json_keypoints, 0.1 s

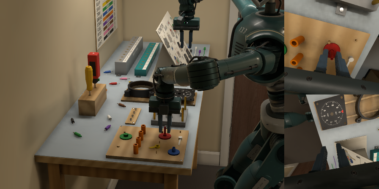R 351 -239 215, -1 -1 -100, 100 1 -1, 24. L 379 229 32, 0 0 -100, -100 -2 0, 19. Base. Camera 181 1768 809, 17 -91 -38, -98 -18 -1
{"right": {"points": [351.8, -238.0, 334.9, 328.8, -239.2, 215.1, 372.5, -238.7, 214.7]}, "left": {"points": [379.6, 229.4, 152.4, 359.8, 229.2, 32.5, 398.5, 229.8, 32.3]}, "base": [0.0, 0.0, 0.000]}

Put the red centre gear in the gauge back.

{"left": {"points": [378.6, 229.3, 152.6, 369.2, 229.2, 32.5, 389.2, 229.6, 32.6]}, "base": [-0.1, 0.0, 0.000]}
